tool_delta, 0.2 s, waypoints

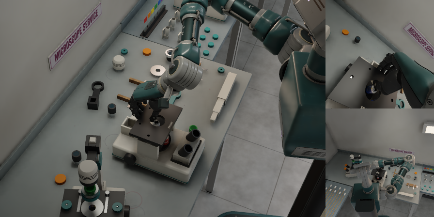R 1 1033 920, 3 100 -2, -93 3 37, 25, tips 15 28 124, 21 68 125, 4 69 125, -12 68 121, -28 67 109. Base. Camera 1186, 4 73 68, 100 -5 0

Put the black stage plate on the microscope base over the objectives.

R500500504500500500485t501531487i500481494m500492498r500496499l500500500 B500500500
